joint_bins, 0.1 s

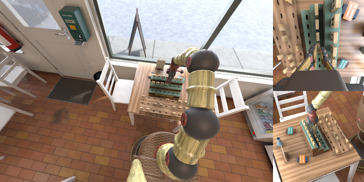R joints 1 36 26 74 0 44 -91, 698 -6 915, -1 0 -100, 100 0 -1, 11. Torso joints 282. Base. Camera 47 203 1757, 50 9 -86, 18 -98 0

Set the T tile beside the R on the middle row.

128 129 128 128 128 127 128 0 128 128 128 128
